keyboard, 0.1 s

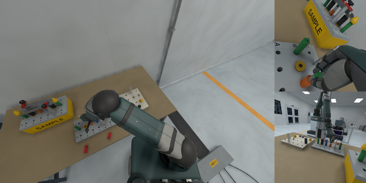R -397 812 287, -3 100 2, -91 -3 41, 7, tips 16 36 124, 23 59 126, 6 57 125. Base. Head 0 54. Camera 898, 0 81 59, 100 0 0

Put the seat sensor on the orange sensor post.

> x7 thumb 0 -1 1 index 0 1 0
